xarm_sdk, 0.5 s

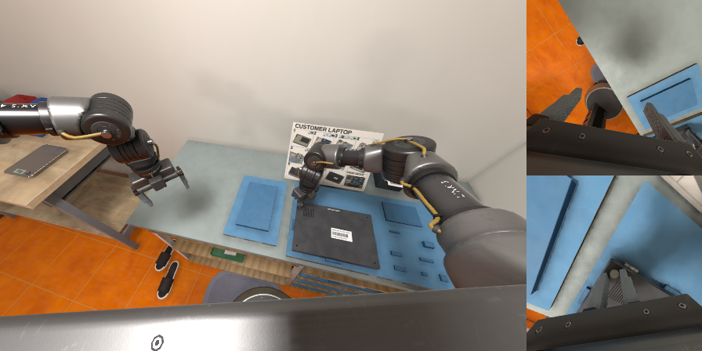R 521 -202 887, 0 0 -100, 50 -87 0, 20. L 455 297 1099, 0 0 -100, 54 -84 0, 110. Base. Camera 117 -4 1593, 63 -3 -78, -5 -100 0
right.set_servo_cartesian([521.3, -201.8, 886.5, 179.9, -0.3, 29.8])
right.set_gripper_position(158)
left.set_servo_cartesian([455.2, 296.7, 1098.8, 179.7, 0.1, 32.4])
left.set_gripper_position(850)
base.move(0.0, 0.0, 0.0)

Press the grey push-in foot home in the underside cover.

right.set_servo_cartesian([521.1, -201.7, 883.3, 179.9, -0.3, 29.8])
right.set_gripper_position(0)
left.set_servo_cartesian([455.1, 296.6, 1098.8, 179.7, 0.1, 32.4])
